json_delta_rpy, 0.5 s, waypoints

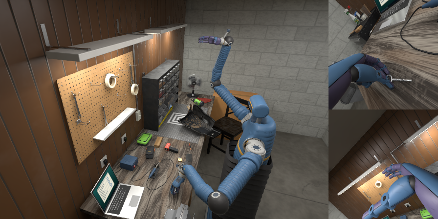R 490 -194 1115, 35 94 -5, 93 -34 11, 116, tips 15 -27 139, 23 111 142, 6 111 142, -11 112 137. L 542 424 15, -1 -2 -100, -46 -89 2, 25, tips 14 -21 144, 24 -60 142, 6 -61 142, -10 -35 59. Camera 300 1476 1331, 28 -84 -46, -95 -32 1

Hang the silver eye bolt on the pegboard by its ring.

{"right": {"position": {"x": 0.6, "y": 0.2, "z": -0.2}, "rotation": {"roll": 0.0, "pitch": -0.1, "yaw": 0.0}}, "left": {"position": {"x": -15.9, "y": 3.3, "z": -0.9}, "rotation": {"roll": 0.1, "pitch": -0.3, "yaw": -21.2}, "grip": 0.09, "thumb": {"thumb_x": 0.9, "thumb_y": -6.1, "thumb_z": 0.0}, "index": {"index_x": -1.0, "index_y": 1.9, "index_z": -0.3}, "middle": {"middle_x": -0.1, "middle_y": 2.6, "middle_z": -1.5}, "ring": {"ring_x": 0.0, "ring_y": 0.0, "ring_z": -0.1}}}
